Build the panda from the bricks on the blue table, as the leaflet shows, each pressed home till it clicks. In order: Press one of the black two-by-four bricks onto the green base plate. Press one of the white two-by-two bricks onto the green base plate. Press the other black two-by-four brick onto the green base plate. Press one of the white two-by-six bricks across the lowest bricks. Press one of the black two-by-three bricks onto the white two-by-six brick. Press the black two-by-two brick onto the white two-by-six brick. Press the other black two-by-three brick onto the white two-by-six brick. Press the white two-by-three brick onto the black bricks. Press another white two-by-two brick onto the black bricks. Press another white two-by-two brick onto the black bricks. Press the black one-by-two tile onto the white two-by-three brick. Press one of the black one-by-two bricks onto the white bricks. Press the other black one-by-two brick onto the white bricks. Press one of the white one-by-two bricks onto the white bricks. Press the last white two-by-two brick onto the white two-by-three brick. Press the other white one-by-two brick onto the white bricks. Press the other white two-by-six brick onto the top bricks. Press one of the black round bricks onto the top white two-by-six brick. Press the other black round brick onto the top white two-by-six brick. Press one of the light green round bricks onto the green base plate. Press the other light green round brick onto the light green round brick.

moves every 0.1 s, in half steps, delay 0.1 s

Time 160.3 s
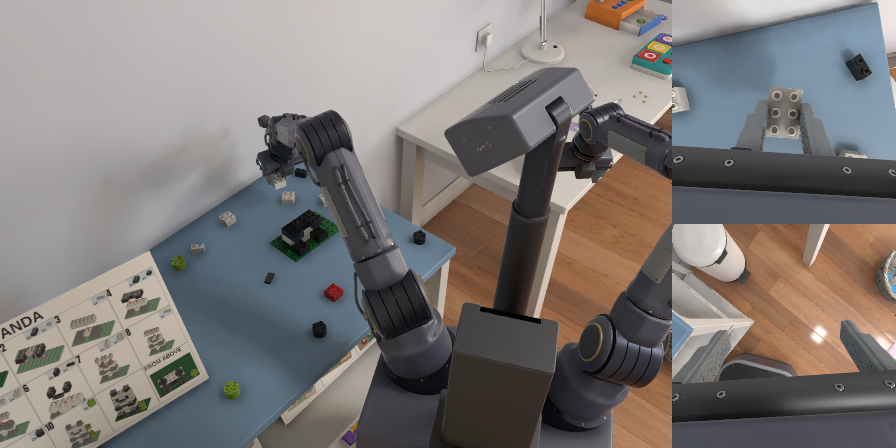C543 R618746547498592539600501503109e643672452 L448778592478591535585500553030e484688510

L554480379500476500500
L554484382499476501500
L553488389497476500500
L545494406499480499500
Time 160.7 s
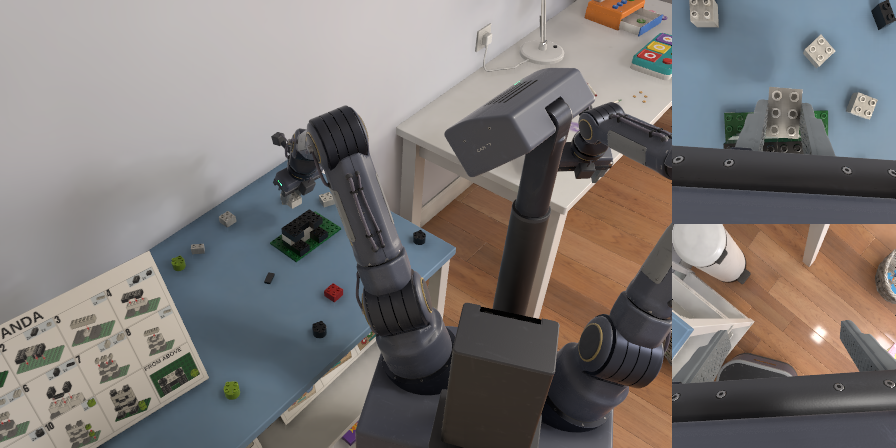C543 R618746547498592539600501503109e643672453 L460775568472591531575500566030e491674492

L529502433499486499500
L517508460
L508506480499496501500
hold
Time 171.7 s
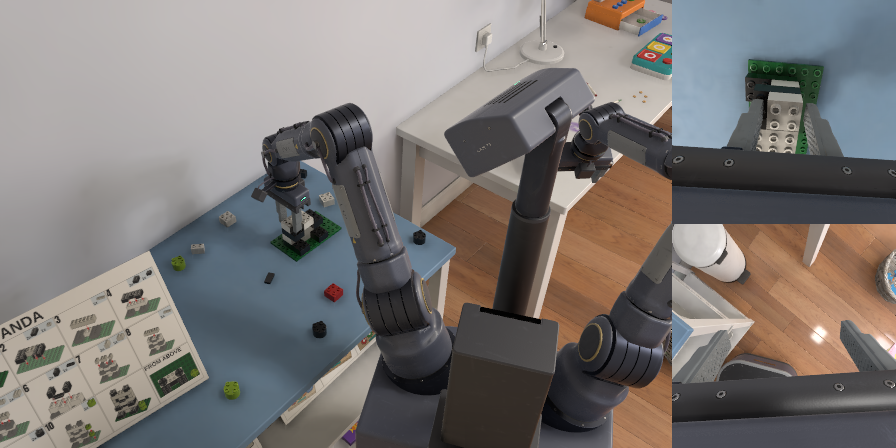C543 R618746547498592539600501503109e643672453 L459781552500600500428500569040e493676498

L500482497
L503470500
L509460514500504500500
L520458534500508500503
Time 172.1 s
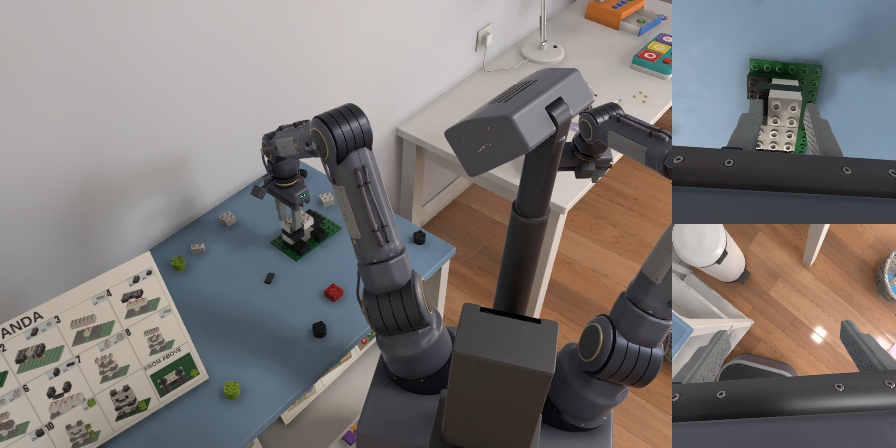C543 R618746547498592539600501503109e643672453 L459778551500600500428500569040e493675496

L534474562500516500500e504510527
L547492586500524500505
L553508600500526500500
L556516603500526500503
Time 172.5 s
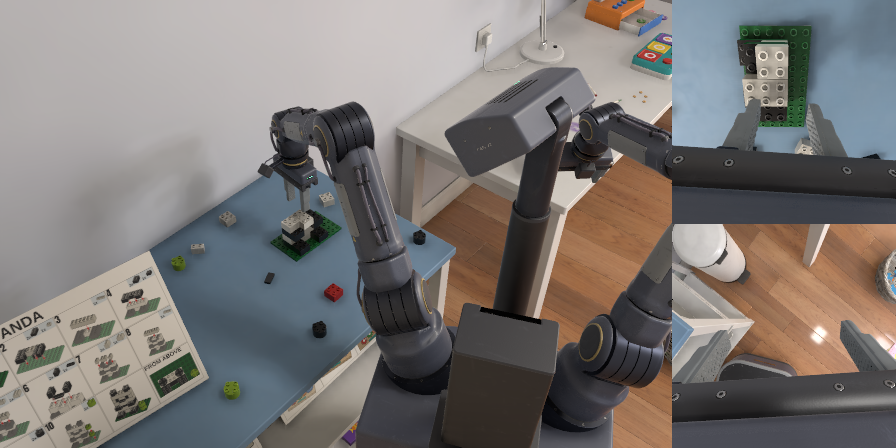C543 R618746547498592539600501503109e643671453 L465772564500600500436500577045e494677501

L556524603500528500500
L552532596503528500500
L540542576503522500500
L527548552500514500500
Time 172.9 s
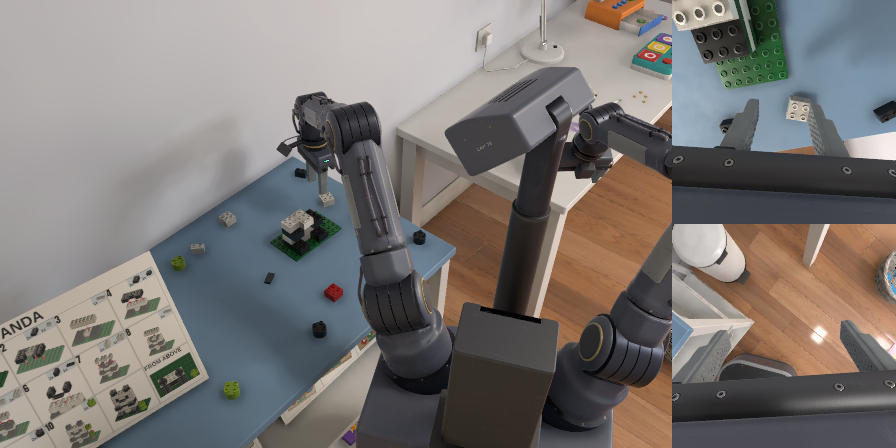C543 R618746547498592539600501503109e643671453 L476777585500600499452501588048e499687517

L513544527500508500500
L506532508
L501516499503500500500
hold
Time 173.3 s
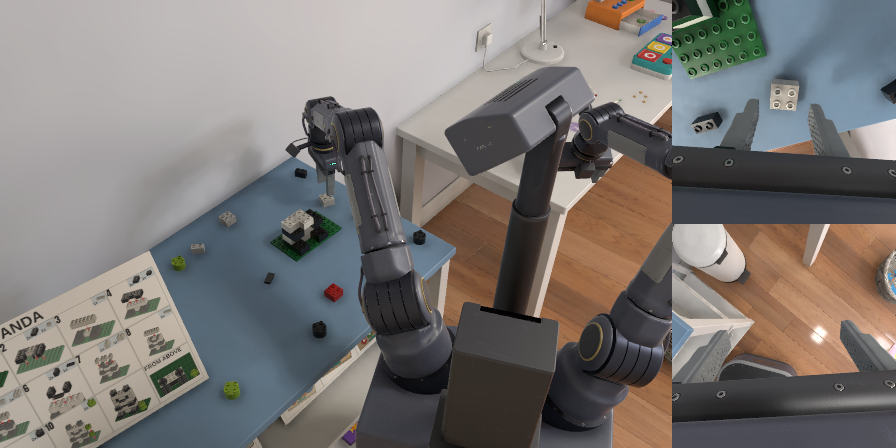C543 R618746547498592539600501503109e643671452 L480787593500600499459501591048e500695524

hold
L500508497
L500522497
L501530499
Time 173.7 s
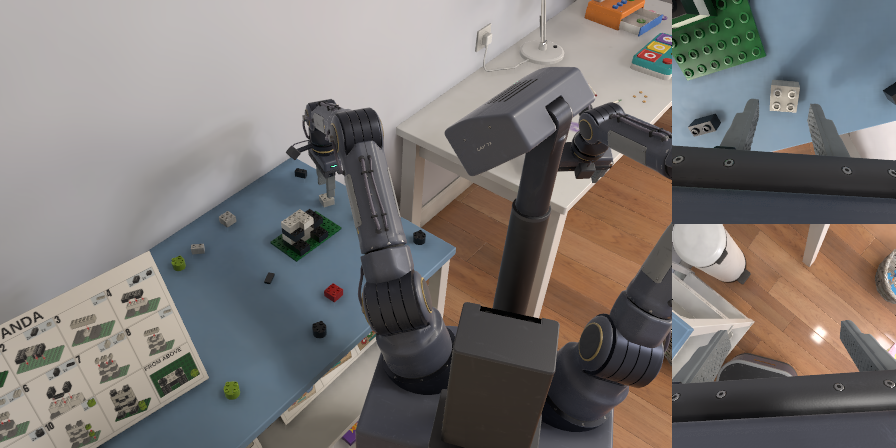C543 R618746547498592539600501503109e643671452 L480788592500600500458500591048e500695524

L500532500
L501528499
L500522497
L500510497
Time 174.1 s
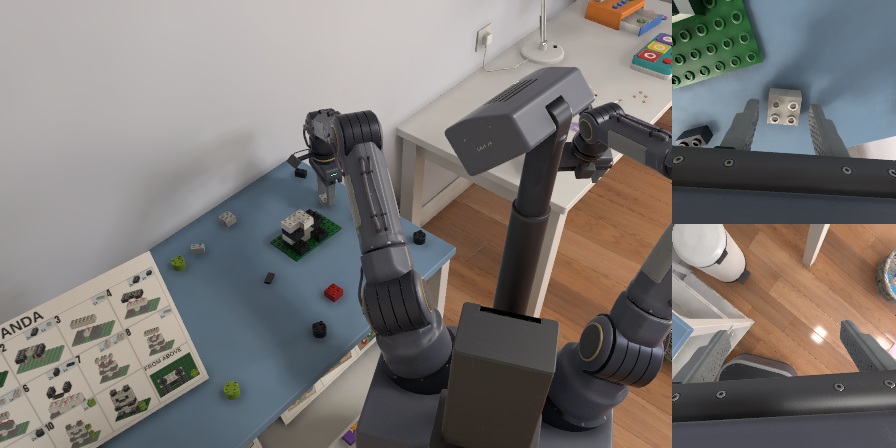C543 R618746547498592539600501503109e643671452 L480795593500600500458500591048e500698527

hold
L501498499
L501498499500500500460
L501498499500500500460
L501498499500500500460
hold
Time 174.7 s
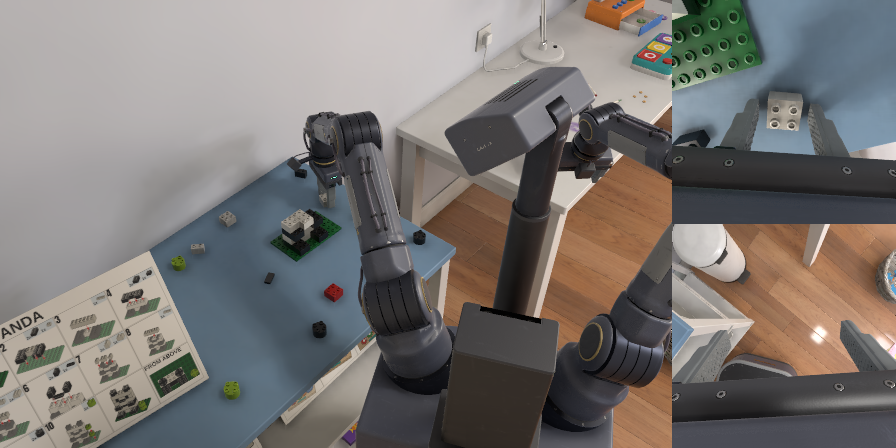C543 R618746547498592539600501503109e643671452 L480796592500600500458500591048e500699527

L500498497500500500463
hold
L500490497
L501478499
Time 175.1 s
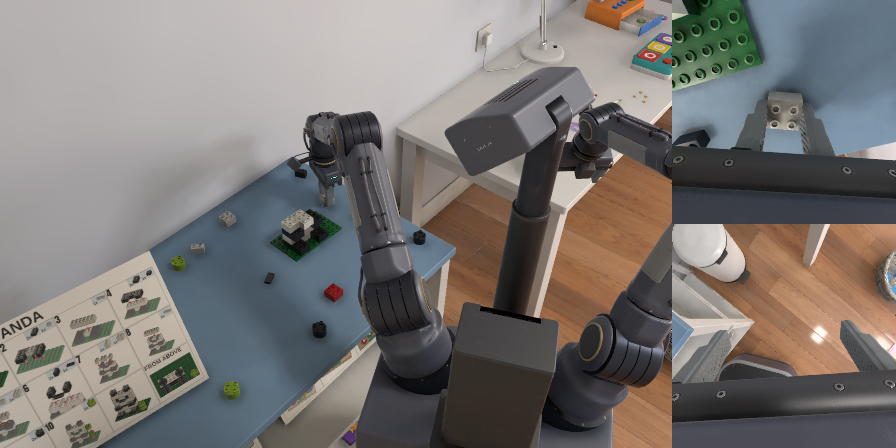C543 R618746547498592539600501503109e643671452 L480796592500600499458500591030e500699527

L500460494501494501500
L496440484501486501500
L490428465500480500500
L483426441499476499500
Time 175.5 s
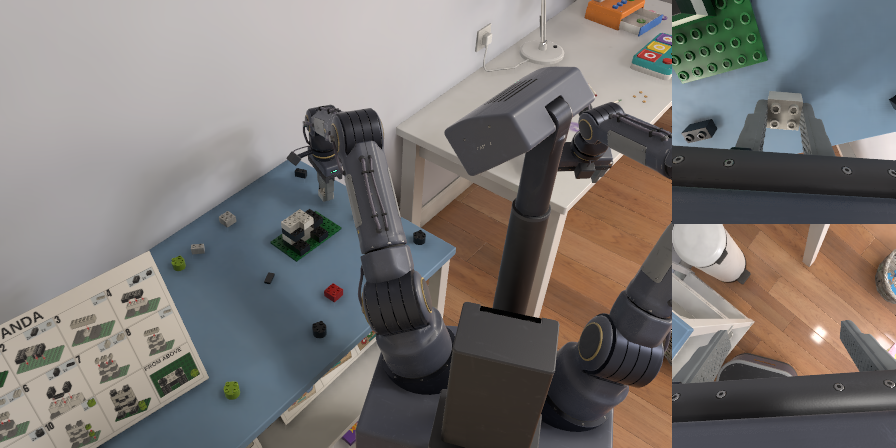C543 R618746547498592539600501503109e643671452 L479789591499600500454499589030e500695524

L475432422500472500500
L468442407500472500500
L470458408500474500500
L474472418499476499500
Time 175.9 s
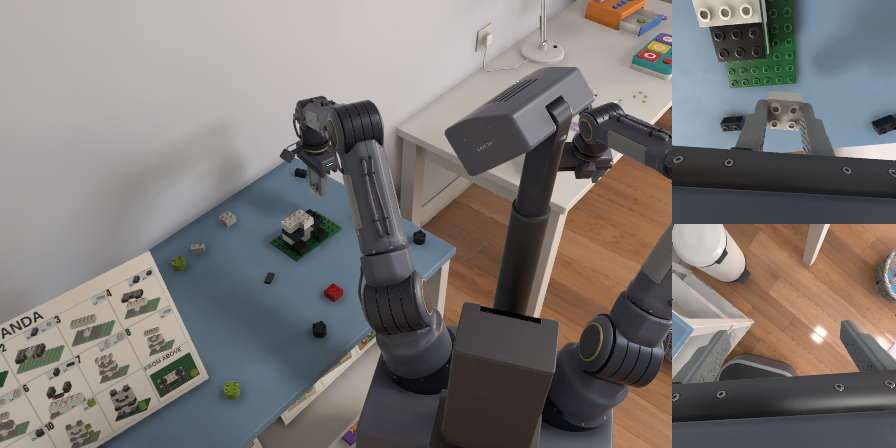C543 R618746547498592539600501503109e643671452 L474775577500600501439499579030e499682510

L481486439497482500500
L488498460499488501500
L494504477
hold
